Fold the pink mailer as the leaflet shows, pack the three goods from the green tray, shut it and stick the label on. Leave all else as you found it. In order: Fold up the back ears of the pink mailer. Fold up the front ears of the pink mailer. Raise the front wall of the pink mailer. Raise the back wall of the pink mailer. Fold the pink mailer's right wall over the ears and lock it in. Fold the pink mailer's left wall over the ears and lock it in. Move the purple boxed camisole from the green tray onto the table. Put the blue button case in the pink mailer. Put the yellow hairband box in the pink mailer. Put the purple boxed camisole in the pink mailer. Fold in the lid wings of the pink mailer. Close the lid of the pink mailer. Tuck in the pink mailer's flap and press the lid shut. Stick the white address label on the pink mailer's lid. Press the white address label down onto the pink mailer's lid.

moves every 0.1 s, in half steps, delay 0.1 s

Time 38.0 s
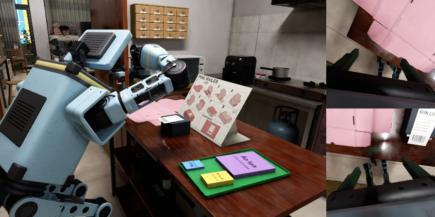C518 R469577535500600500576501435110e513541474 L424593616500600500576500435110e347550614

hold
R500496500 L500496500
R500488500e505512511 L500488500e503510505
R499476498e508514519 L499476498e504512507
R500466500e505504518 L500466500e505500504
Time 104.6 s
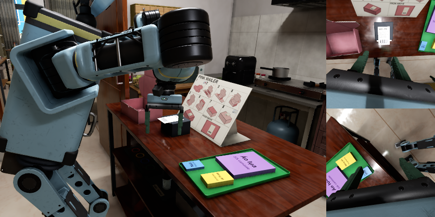C518 R501582415498597477400500507095e508505354 L496539513517598503521499402061e458508580

B502470478
B502472480
B501474482
B501477484
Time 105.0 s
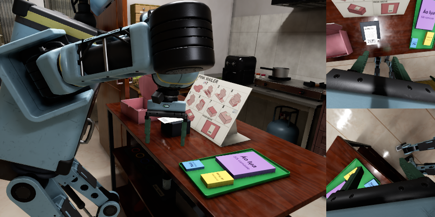C518 R502582398497597477401500513095e505505337 L503540496517598502515499401061e469508565

B501480486
B501483488
B501486490
B501489492
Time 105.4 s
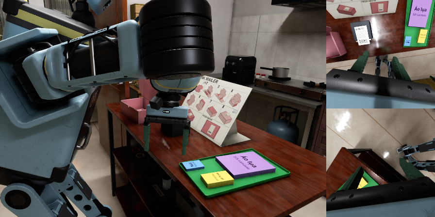C518 R502582387496597477401500517095e502505326 L507540485517598501511499401061e476508555

B500492494
B500496496
hold
hold
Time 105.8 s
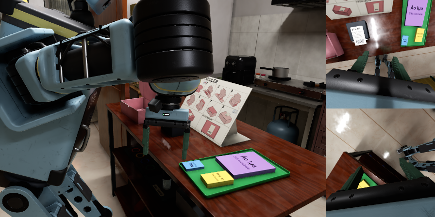C518 R501582384495597477402500518095e501505322 L508539481518598501510499401061e477508552

hold
hold
hold
R527508509500538488500 L520522494500498500500
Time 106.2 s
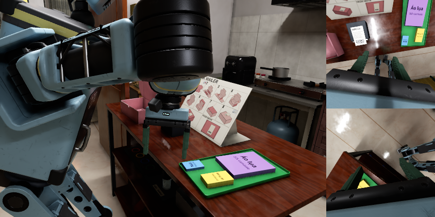C518 R501582384495597477402500518095e501505323 L508540482518598501510499401061e477508553

R557516518498576475496 L541544490500496500497
R571522521499592469500e517504527 L552554488500496500500
R569520522502592470496e517504530 L553552490500496500500
R566520521505590471500e516506528 L549552487500496500500
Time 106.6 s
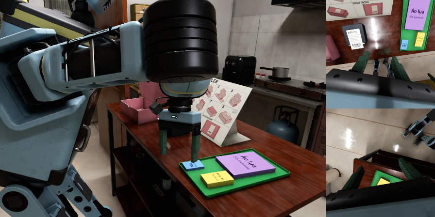C518 R515586388501597478432517571087e505507328 L517550479517599502513500401058e482513549

R566520521508590471495e515508526 L547552488
R566520521509592473500 L549552487499496498500
R569520522511592474496 L549552487499496498496
R567520523513592475500 L549552487500496500500
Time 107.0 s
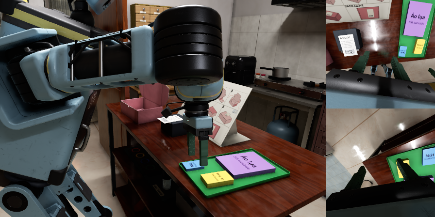C518 R529590393507598481496520598078e508509333 L528561476517599502516499401054e486519545

R566518521514592474495e512512523 L549552487500496500500
R565518523516592477500 L549552487500496500500
R567520523519592478496 L549552487499496498497
R567522523521592481500 L549552487499496498500
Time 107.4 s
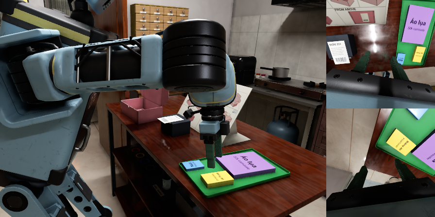C518 R543594398513598485561504579069e511514337 L538572474516599502519499402051e491525539

R566520521522592483495e511524521 L550550489502496499500
R565518523522592486500e512520526 L549550487502496499500e520518468
R565518523523594488496e511524528 L549552487500496500497e519518466
R566520524524594489500e511528531 L550552489499496498500
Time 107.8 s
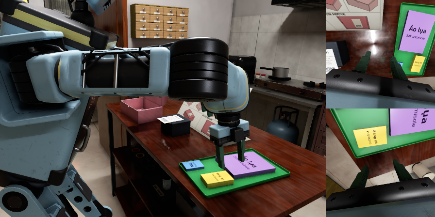C518 R557598402516598491597486521060e514519343 L549584471516599503522500402048e495529532

R567520523525592491496e511530531 L550552489499496498500
R566520524526592493500e510532534 L549552487500496500500
R565520523526592495495e509532537 L549552487500496500497
R565518523526594500500e508530545 L549548487
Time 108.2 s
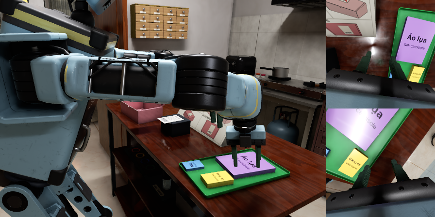C518 R572602407518598498586484452051e516526351 L560595468516599504525499403045e499535523

R564522521525592503491 L549554487500496500497
R566518524525592503500 L551550486
R559520521522586505500 L545550488501496497500
R536512512514554503500 L529530493
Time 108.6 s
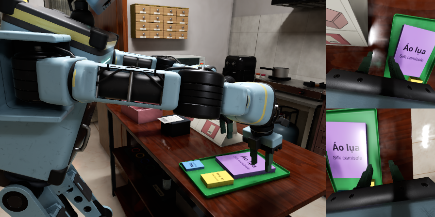C518 R585607412516599505536499407042e517534363 L570606465516599504528500404042e502541511

R513504506506520501500
L500498500500500500500
hold
hold
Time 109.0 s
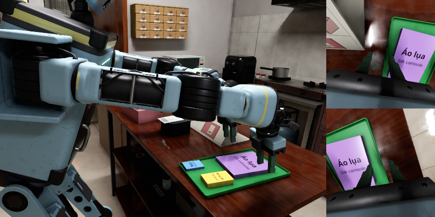C518 R587607413516599506528501404042e517535366 L571607465516599504528500404042e502541510

R498532497499502498500 L505534492500502500500
R494560499500504500500 L507562486500504500500
R492566503 L505566482
R497544507e498518518 L507544486
